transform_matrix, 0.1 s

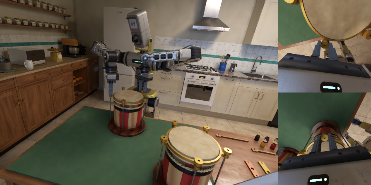R 512 2 244, 0 0 -100, -79 -61 0, 22. L 356 147 244, 0 0 -100, -28 -96 0, 23. Base. Camera 1212 463 572, -87 -34 -36, -40 91 8
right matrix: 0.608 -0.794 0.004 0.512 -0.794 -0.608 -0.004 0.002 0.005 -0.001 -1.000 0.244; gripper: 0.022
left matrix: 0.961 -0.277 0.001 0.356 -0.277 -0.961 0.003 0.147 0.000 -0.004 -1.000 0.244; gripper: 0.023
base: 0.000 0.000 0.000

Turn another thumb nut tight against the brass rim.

right matrix: 0.613 -0.790 0.000 0.511 -0.790 -0.613 0.000 0.003 0.001 0.000 -1.000 0.244; gripper: 0.000
left matrix: 0.679 -0.734 0.003 0.356 -0.734 -0.679 0.002 0.147 0.000 -0.003 -1.000 0.243; gripper: 0.000
